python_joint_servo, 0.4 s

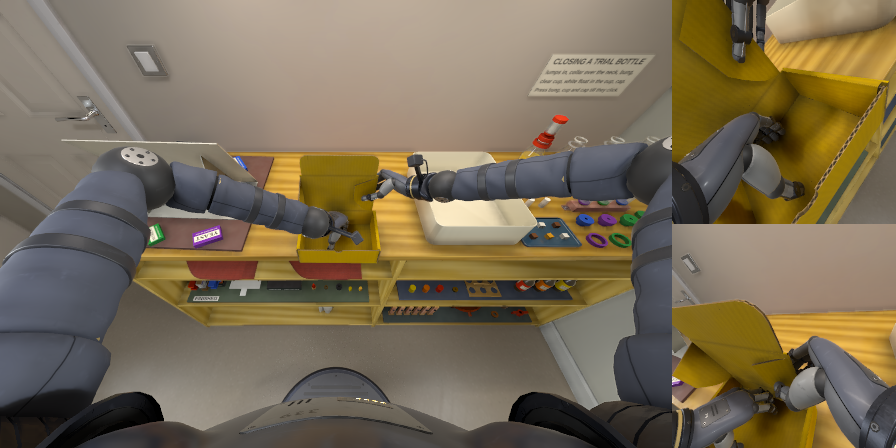R joints 100 37 -135 90 66 10 97, 609 -82 984, -9 78 -62, 100 9 -2, 6, tips 15 35 122, 21 54 123, 4 57 124, -13 57 121, -27 59 109. L joints 87 16 -125 93 37 -43 88, 541 -5 856, 1 0 -100, -91 41 -1, 78, tips 15 1 124, 21 -95 125, 3 -90 124, -12 -94 122, -28 -95 107. Torso joints 754. Base. Head 0 52. Camera 122 0 1459, 62 0 -78, 0 -100 0
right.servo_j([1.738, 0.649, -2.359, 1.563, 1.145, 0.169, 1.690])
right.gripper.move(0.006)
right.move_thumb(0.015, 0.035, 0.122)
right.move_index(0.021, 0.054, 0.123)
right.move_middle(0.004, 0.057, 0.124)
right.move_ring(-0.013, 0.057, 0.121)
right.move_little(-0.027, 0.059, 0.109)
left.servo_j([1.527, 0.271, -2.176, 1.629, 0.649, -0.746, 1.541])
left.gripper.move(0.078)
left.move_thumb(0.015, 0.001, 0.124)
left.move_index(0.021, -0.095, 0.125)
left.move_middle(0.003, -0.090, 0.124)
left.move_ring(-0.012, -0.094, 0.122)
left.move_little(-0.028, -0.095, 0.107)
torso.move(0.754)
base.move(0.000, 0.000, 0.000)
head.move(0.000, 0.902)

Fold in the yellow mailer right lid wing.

right.servo_j([1.745, 0.617, -2.380, 1.534, 1.143, 0.189, 1.721])
right.gripper.move(0.000)
right.move_thumb(0.016, 0.050, 0.117)
right.move_index(0.020, 0.045, 0.120)
right.move_middle(0.004, 0.052, 0.123)
right.move_ring(-0.013, 0.052, 0.121)
right.move_little(-0.027, 0.054, 0.109)
left.servo_j([1.514, 0.255, -2.194, 1.594, 0.688, -0.721, 1.512])
left.gripper.move(0.077)
left.move_thumb(0.015, -0.001, 0.124)
left.move_index(0.021, -0.093, 0.126)
left.move_middle(0.004, -0.093, 0.125)
head.move(0.002, 0.901)
